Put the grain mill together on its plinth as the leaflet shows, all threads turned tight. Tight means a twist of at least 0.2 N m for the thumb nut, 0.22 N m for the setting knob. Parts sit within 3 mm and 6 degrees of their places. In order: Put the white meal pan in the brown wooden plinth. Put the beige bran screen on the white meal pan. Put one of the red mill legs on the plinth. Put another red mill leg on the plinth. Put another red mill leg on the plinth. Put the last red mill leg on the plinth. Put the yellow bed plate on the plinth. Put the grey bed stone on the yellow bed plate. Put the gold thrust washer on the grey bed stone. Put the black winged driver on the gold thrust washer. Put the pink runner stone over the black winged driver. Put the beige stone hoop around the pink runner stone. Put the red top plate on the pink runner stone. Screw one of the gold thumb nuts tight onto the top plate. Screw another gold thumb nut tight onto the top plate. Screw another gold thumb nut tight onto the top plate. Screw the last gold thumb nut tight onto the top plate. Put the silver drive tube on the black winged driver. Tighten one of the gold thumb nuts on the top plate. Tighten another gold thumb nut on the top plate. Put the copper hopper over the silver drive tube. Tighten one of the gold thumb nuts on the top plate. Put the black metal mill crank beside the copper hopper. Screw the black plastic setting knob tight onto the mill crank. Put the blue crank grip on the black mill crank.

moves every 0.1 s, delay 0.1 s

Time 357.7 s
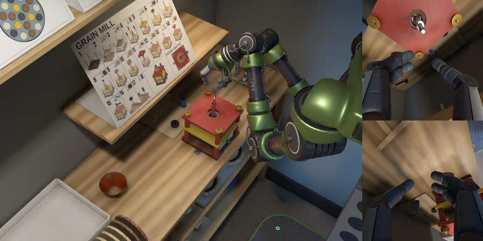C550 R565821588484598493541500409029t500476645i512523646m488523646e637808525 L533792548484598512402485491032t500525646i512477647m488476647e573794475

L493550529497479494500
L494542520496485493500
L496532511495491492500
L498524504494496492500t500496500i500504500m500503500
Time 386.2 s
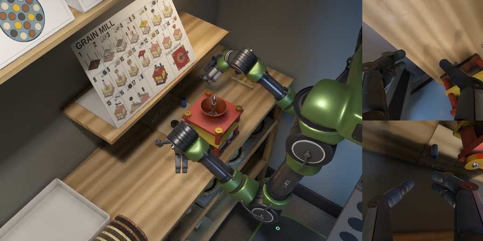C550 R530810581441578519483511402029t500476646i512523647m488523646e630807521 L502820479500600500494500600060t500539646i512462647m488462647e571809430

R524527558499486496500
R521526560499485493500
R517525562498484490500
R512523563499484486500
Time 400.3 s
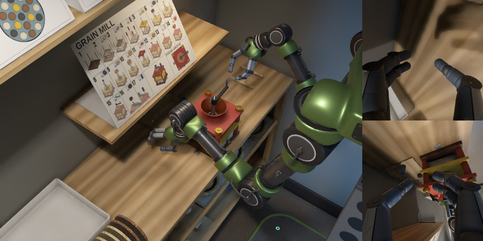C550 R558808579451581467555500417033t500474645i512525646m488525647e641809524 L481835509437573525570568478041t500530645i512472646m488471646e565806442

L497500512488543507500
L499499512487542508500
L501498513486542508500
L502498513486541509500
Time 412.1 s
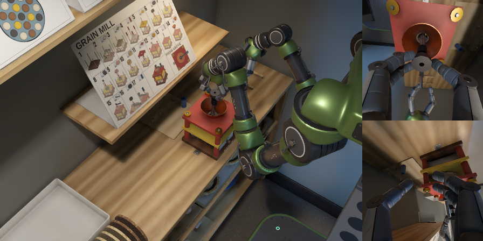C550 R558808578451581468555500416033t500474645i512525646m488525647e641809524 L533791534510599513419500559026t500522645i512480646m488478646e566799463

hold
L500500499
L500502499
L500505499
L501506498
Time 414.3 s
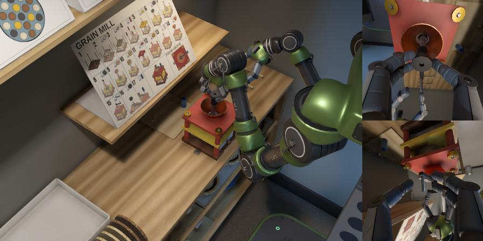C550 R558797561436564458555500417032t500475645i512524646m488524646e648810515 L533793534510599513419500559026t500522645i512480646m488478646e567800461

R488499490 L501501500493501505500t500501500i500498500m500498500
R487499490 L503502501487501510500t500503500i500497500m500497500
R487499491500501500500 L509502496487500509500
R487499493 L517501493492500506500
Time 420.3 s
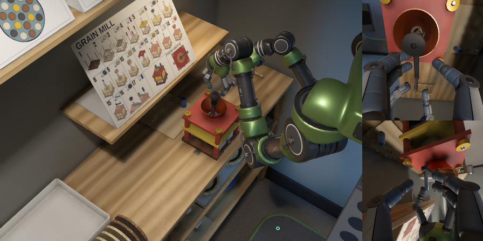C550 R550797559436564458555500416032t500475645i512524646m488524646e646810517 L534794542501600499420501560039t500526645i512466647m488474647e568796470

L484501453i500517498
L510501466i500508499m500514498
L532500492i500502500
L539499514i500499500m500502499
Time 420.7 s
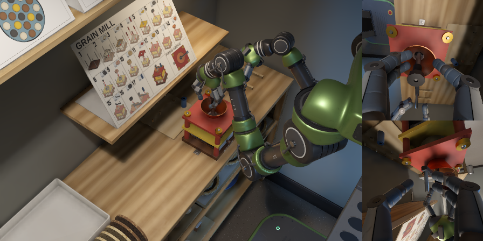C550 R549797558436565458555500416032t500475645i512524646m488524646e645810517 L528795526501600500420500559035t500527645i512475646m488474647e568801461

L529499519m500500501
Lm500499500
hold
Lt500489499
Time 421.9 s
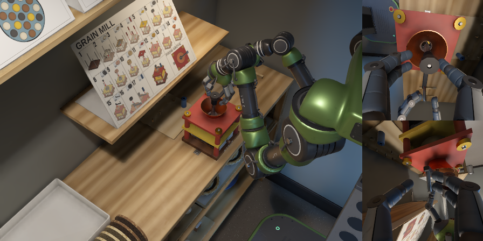C550 R549797558436564458555500416032t500475645i512524646m488524646e646810516 L536794531500600500419500559043t500534647i512474646m488474646e571800463

Lt500476494
Lt500475494
Lt500474493
L512500505t500473493
L521500518t500472492
L519500531t500472492
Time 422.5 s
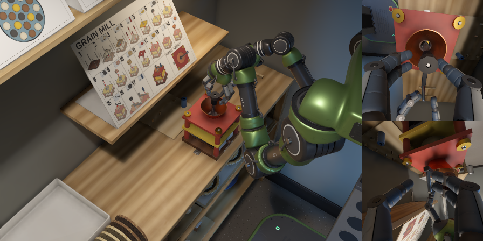C550 R549797558436564458555500416032t500475645i512524646m488524646e646810516 L536794533499600500419499559041t500532647i512474646m488474646e571800464

L503500536t500472491
L481499522
L465500495t500512504
L459501469t500520506
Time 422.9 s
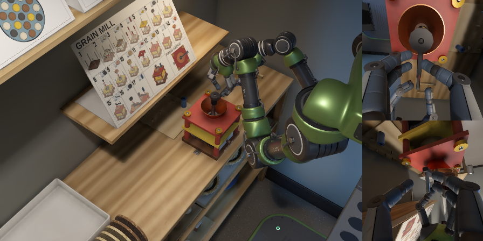C550 R551796558436564458555500416032t500475645i512524646m488524646e646810516 L537794543500600499420500560014t500505638i512474646m488474646e571796470

L459500452t500519506
L472500450t500511503i500514499
L496500456i500515498m500510499
L522500477i500505499m500513498
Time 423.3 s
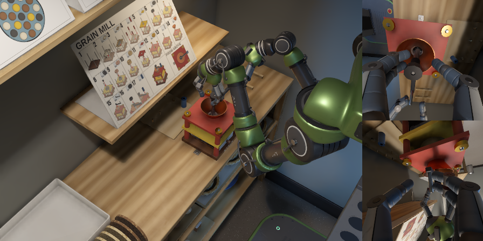C550 R551797558436564458555500416032t500475645i512524646m488524647e646810517 L526794530501600500419501559038t500526645i512472647m488468647e566798464

L537500504i500501500m500504500
L535499519i500498500m500501500
L522499517
Li500499500
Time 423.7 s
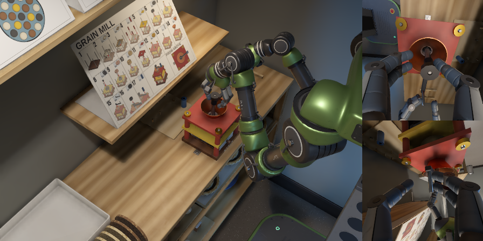C550 R550797558436564458555500416032t500475645i512524646m488525647e645810516 L534795528500600499419500559038t500530646i512475646m488475646e570800462

Rm500498500 Lt500495499
Lt500494498
Lt500493498
Rm500497499 L508499508
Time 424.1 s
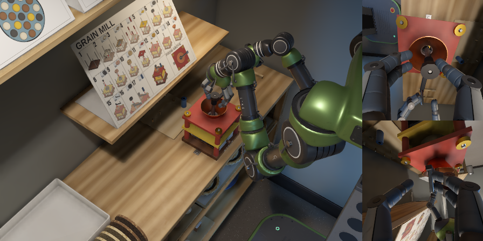C550 R549797557436565458555500416032t500475645i512524646m488525647e645810516 L535795529500600499418500557040t500531646i512474646m488475646e571800463

L502499513t500491498
L497498517501501500500
Rm500496499 L497498517502492501500t500491499
R503499502 L500498512503481503500t500492499
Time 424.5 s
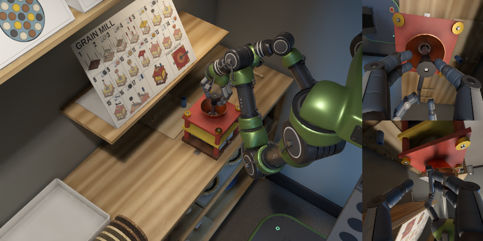C550 R549797558436565458555500416032t500475645i512524646m488525647e646810516 L534794532500600500418500557036t500528645i512474646m488475646e570799464

L501499503504472504500
L501499499504467505500
Rm500497499 L501499497503465505500t500498500
L501499497502466505500t500499500i500503500m500504500
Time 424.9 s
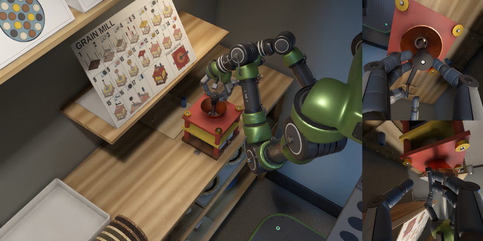C550 R550797559436564458555500416031t500475645i512524646m488523646e646810517 L534794535495600503405494529033t500524645i512474646m488475646e571798467

L501499498501476504500t500500501i500504500
Rm500499500 L500499498501487503500t500501500i500504500m500505500
Li500504500m500505500
Li500504500m500505500
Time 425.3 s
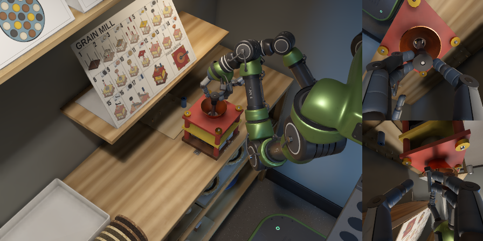C550 R550796558436564458555500416031t500475645i512524646m488523646e646810516 L534794534490599502401490504031t500526646i512478646m488479646e573797469

Li500504500m500499500
Rm500500501 Lt500494498i500503499m500505498
Lt500481494i500512496m500515495
Lt500475490i500518493m500520492
Rm500500499 L500499498t500478491
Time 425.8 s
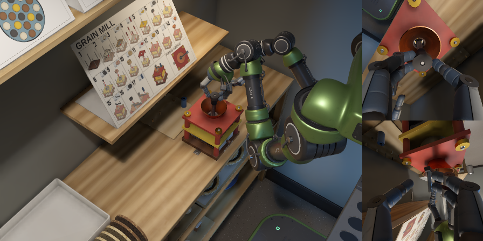C550 R550796558436564458555500416031t500475645i512524646m488524647e646810517 L534794534490599502401490503026t500523645i512480646m488480646e573797469

Rm500500499 Lt500478491i500518493m500520492
Lt500475489i500520492m500523491
Lt500472488i500523491m500525490
Lt500470485i500525489m500527488
Rm500499500
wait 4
L501498498
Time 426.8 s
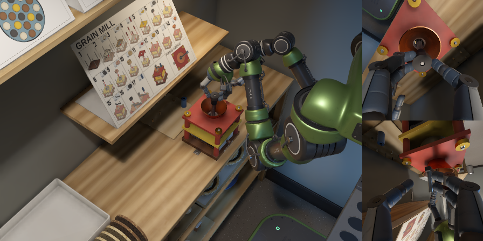C550 R550796558436564458555500416032t500475645i512524646m488524646e646810516 L534794534490599502401490503025t500523644i512481646m488480646e573797469

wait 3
R500499499 L501498498500500500500
hold
R499499499
Rm500498500
hold
hold
L501498498500508501500
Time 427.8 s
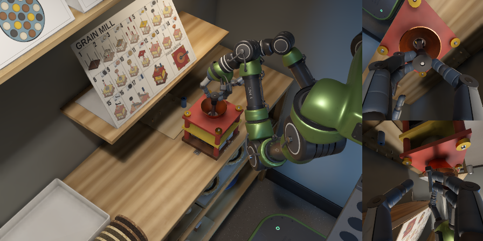C550 R550796558436564458555500416032t500475645i512524646m488525647e645810517 L534794534491600502400491503025t500523644i512481646m488480646e573797469

L501498498500516501500
L501498497500523501500
Rm500497500 L501498497500525500500
Rm500496500 L500498497500526500500
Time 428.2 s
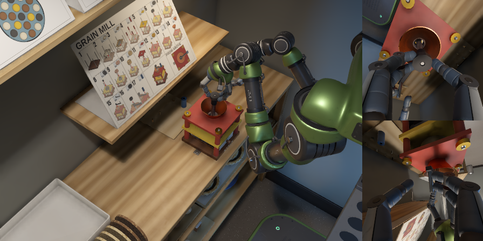C550 R550796558436564458555500416032t500475645i512524646m488525647e645810517 L534794534491600504402490519025t500523644i512481646m488481646e573798467

L500498497500525500500
L500498496501521501500
Rm500495499 L500498496501516501500
L500498496500512501500
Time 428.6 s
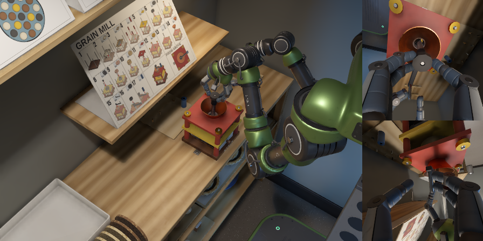C550 R550796558436564458555500416032t500475645i512524646m488526647e645810517 L534794534492600506410490543025t500523644i512481646m488481646e572800463

L500498496500511500500
L500498496500510500500
R500499498m500494498 L500499498500499500500
hold
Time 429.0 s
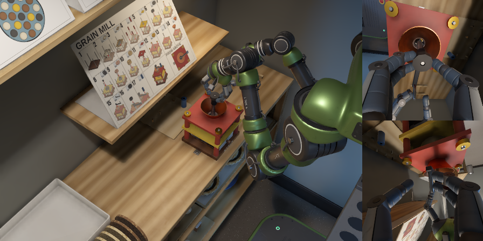C550 R550796558436564458555500416032t500475645i512524646m488525647e645810517 L534794534493600507415491552025t500523644i512481646m488481646e572801462

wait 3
Lt500476490i500519492m500520492
Lt500492498i500507498m500507498
Lt500501500i500499500m500499500
Lt500502500i500498500m500498500
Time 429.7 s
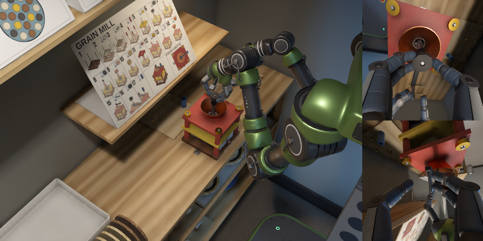C550 R550796558436564458555500416032t500475645i512524646m488524647e645810517 L534794534493600506413491548026t500524644i512480646m488481646e572800463

Lt500503500i500497500m500497500
Lt500503500i500497500m500497500
Li500497500m500497500
Lt500501500i500497500m500497500
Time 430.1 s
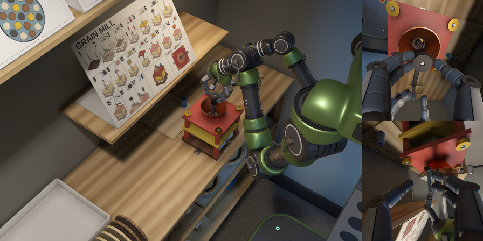C550 R550796558436564458555500416031t500475645i512524646m488523646e645810517 L534794534493600506413490549035t500528645i512476646m488476646e572800462

Rm500497499 Li500496500m500496500
hold
Lm500497500
Lt500501500
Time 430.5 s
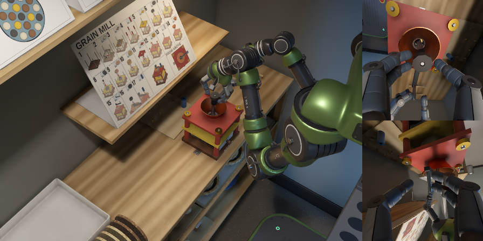C550 R550796558436564458555500416031t500475645i512524646m488523646e645810517 L534794534493600506413490549039t500529645i512473646m488473646e572800462

Rm500498500 Li500499500
Rm500499500 Lt500501501
L501497498
L500487496500499500500
Rm500499500 L498476490500498500500
L490478475500494499500
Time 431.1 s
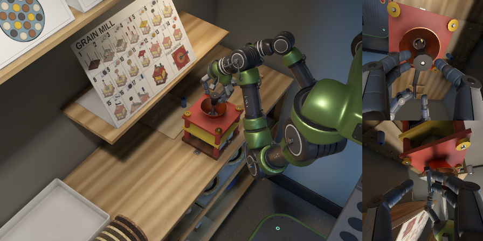C550 R550796558436564458555500416031t500475645i512524646m488523646e645810517 L534791533492600506413490548041t500530646i512472646m488472647e571800464

Rm500499500 L482489460500489498500
Rm500499500 L472509452499484497500
Rm500500499 L464524453499480497500
Rm500501500 L459535458498478497500
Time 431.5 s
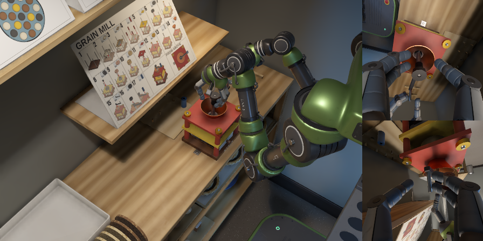C550 R550796558436564458555500416031t500475645i512524646m488523647e645810517 L527790521494600505407493537041t500530646i512472646m488472647e569800461

L458540463498477498500
L457543466498476498500
L457545467499476498500
L458545469499477498500
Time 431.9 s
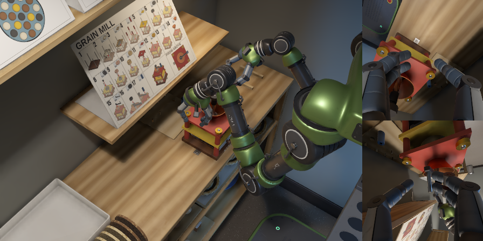C550 R550796558436564458555500416032t500475645i512524646m488524646e645810517 L511806507497600502400497507041t500530646i512472646m488472647e567805449

L460543471499479498500
L467536476499482498500
R503499500 L475527481499486499500
R514499503 L486515489
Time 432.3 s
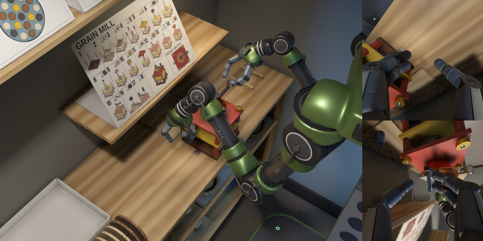C550 R550796558436564458555500416032t500475645i512524646m488524646e645810517 L500818500500600500401500487041t500530646i512472646m488472647e566805445

R523500508 L494507494500496500500
R518502520
R503506531501500500500t500499500i500501500m500501500
R481517536502501499500
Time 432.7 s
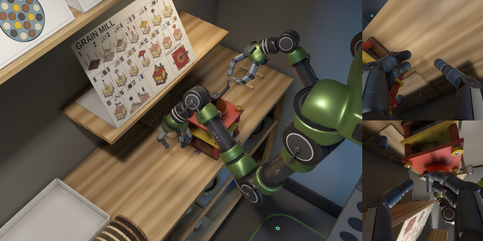C550 R555797562436564458555500416032t500475645i512524646m488524646e647810516 L498820498500600500402500482041t500530646i512472646m488472647e566806444

R464527534
R454535528503502498500
R451539522503503498500
R450541517504504498500
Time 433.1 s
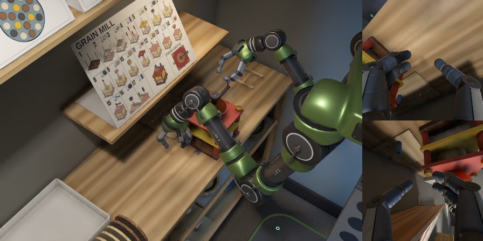C550 R541808575437567461553501415033t500474645i512525646m488525647e639808524 L497821498500600500402500482041t500530646i512472646m488472647e566806444

R450542513504504497500
R449543510504503496500
R448543507505502495500
R449542500505500493500
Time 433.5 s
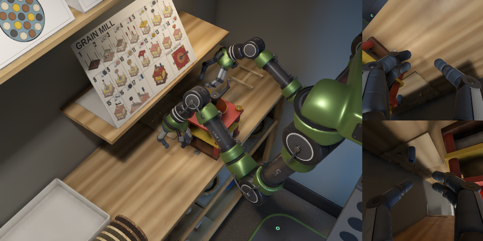C550 R526820579438570465551502414033t500474645i512525646m488525647e633807528 L498820498500600500402500482041t500530646i512472646m488472647e566806444

R451539493506499490500
R460532489505497489500
R471524489504496490500
R484514492
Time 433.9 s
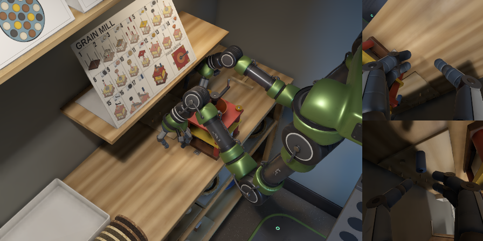C550 R511833577447578467553501415033t500474645i512525646m488525647e622803532 L497821498500600500402500482041t500530646i512472646m488472647e566806444

R493506495501498497500
hold
hold
hold
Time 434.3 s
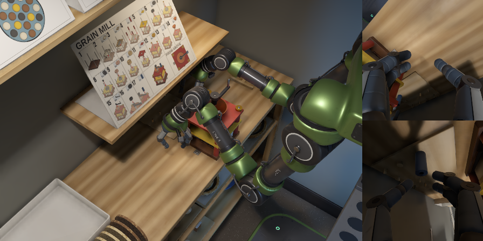C550 R508836576451581467555499417033t500474645i512525646m488525647e618802533 L498821498500600500402500482041t500530646i512472646m488472647e566806444

hold
hold
R500499500 L500500500
R500499501 L501500501
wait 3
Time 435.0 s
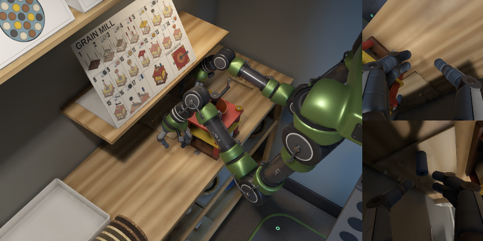C550 R508836576451581467555499417033t500474645i512525646m488525647e617801533 L497821498500600500402500482041t500530646i512472646m488472647e566806444

hold
R500509499501500500500
R499518498
R499524498
R500523499
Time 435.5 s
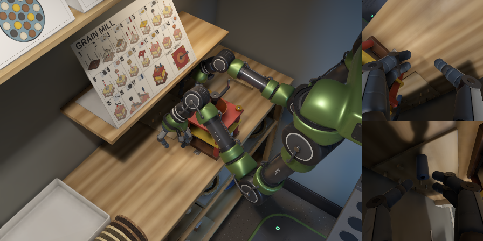C550 R507840576451581468555500417033t500474645i512525646m488525647e617801533 L498821498500600500402500482041t500530646i512472646m488472647e566806444

R501515499
R501508499
R501502499
Rt500504500i500496500m500496500
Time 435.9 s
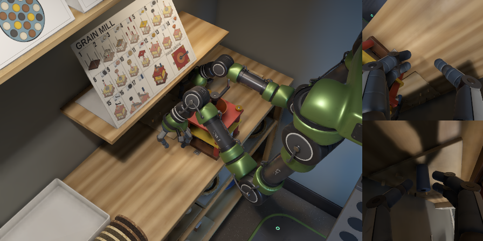C550 R507845576451581468555500417033t500474645i512525646m488525647e618802533 L497821498500600500402500482041t500530646i512472646m488472647e566806444

Rt500505500m500495500
Rt500505500i500496500
Rt500505500i500496500m500495500
Rt500505500i500496500m500495500
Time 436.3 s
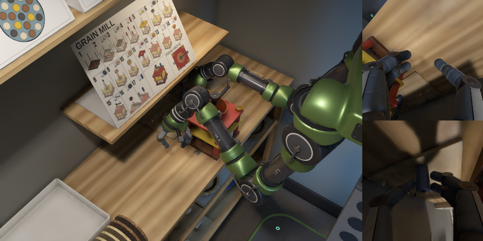C550 R507845576451581468555500417024t500479645i512521646m488520647e618802533 L497821498500600500402500482041t500530646i512472646m488472647e566806444

Rt500505500i500496500m500495500
Rt500505500i500496500m500495500
Rt500499500i500501500m500495500
Rt500503499i500498499m500498499
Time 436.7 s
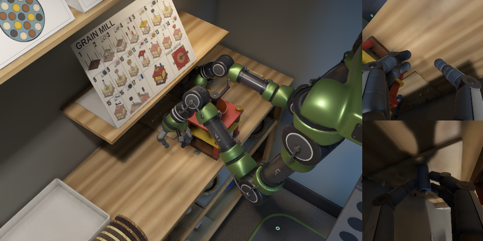C550 R507845576451581468555500417017t500483646i512518647m488516647e618802533 L498821498500600500402500482041t500530646i512472646m488472647e566806444

Rt500506497i500496498m500497498
Rt500508497i500495499
R501494500t500506498i500496499
R502489500i500495499m500496499
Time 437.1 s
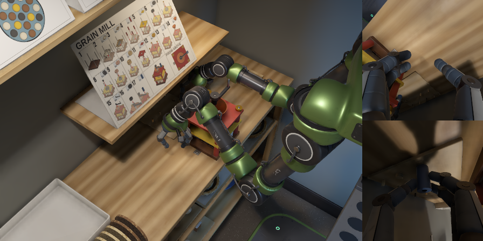C550 R507845576451581468555500417016t500484645i512519647m488516646e618802533 L497821498500600500402500482041t500530646i512472646m488472647e566806444

R506484502
R512482504500501501500
R525476508500502502500t500506498
R538470509499502502500
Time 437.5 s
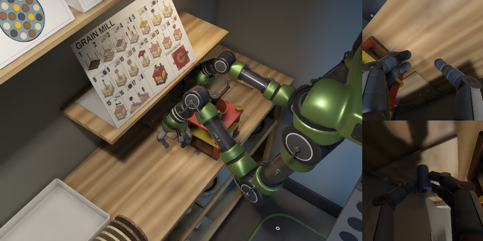C550 R510840577450581468555500416016t500484645i512518647m488515646e619802533 L497821498500600500402500482041t500530646i512472646m488472647e566806444

R548462506500503501500i500494498
R553457500500503500500m500495498 L501499499
R553453493501503499500t500507498i500493498m500494498
R551450488501503499500
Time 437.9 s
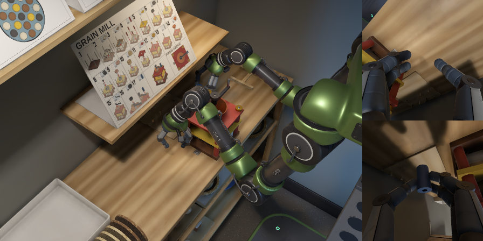C550 R525828579448580470551501414015t500484645i512518647m488515646e627805529 L498821498500600500402500482041t500530646i512472646m488472647e566806444

R548447484502502498500
R544444481502500497500
R540441480502498497500
R535439478502496497500
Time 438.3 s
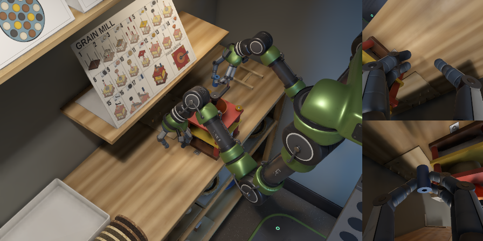C550 R541810574449582473550503413015t500484645i512518647m488515646e635808525 L498821498500600500402500482041t500530646i512472646m488472647e566806444

R529437476501493496500
R521437473501491496500
R510442466501487495500
R501452459501484495500
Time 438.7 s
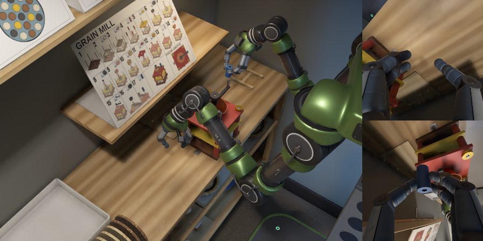C550 R550789566454584471556502417015t500484645i512518647m488515646e631806528 L498821498500600500402500482041t500530646i512472646m488472647e566806444

R496474462501485496500
R494493470500489497500
R496504482
hold
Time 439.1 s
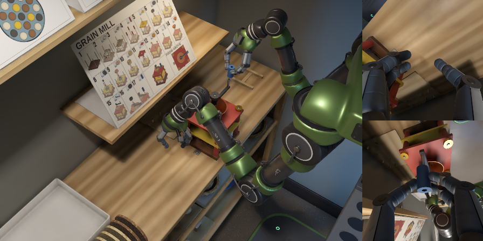C550 R549781555463586466568500426015t500484645i512518647m488515646e623804532 L497821498500600500402500482041t500530646i512472646m488472647e566806444

hold
hold
hold
R500500499
R500502499
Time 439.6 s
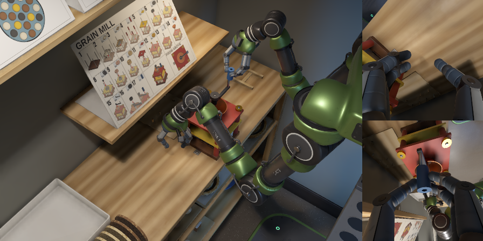C550 R549782553463586465568500427015t500484645i512518647m488515646e623804531 L497821498500600500402500482041t500530646i512472646m488472647e566806444

R500504500
R500505500
R501506500
R501507499
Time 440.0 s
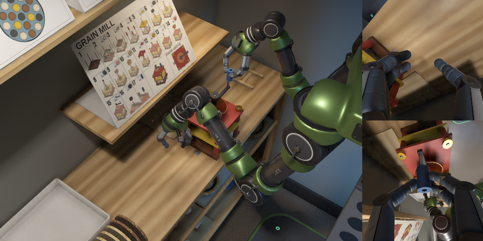C550 R548784554463586465568500427015t500484645i512518647m488515646e624804530 L497821498500600500402500482041t500530646i512472646m488472647e566806444

R501506499
R501504499
hold
hold
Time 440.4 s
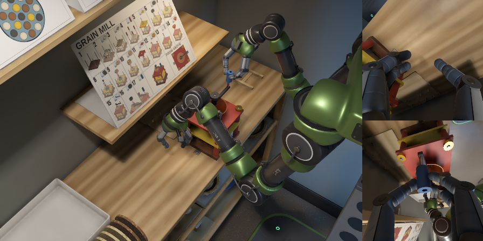C550 R548786554463586465568500427015t500484645i512518647m488515646e625805529 L497821498500600500402500482041t500530646i512472646m488472647e566806444

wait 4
R501500498
hold
hold
hold
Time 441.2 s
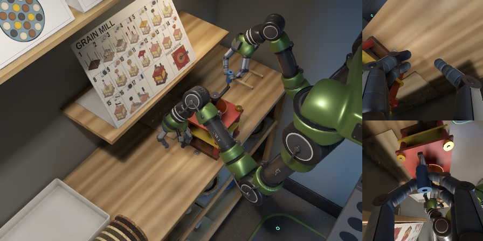C550 R548786554463586465568500427015t500484645i512518647m488515646e626805529 L497821498500600500402500482041t500530646i512472646m488472647e566806444

R501510499
R501520499
R502524499
R502521499t500506498i500495498m500496499
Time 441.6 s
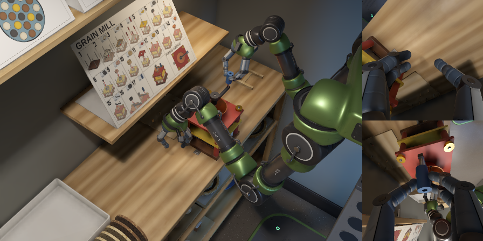C550 R548789554463586465569500427015t500484645i512518647m488515646e627806528 L497821498500600500402500482041t500530646i512472646m488472647e566806444

R502514499t500502499i500498499m500499499
Rt500500499i500501500m500502500
Rt500499499i500503500m500503500
Rt500498499i500504500m500504500
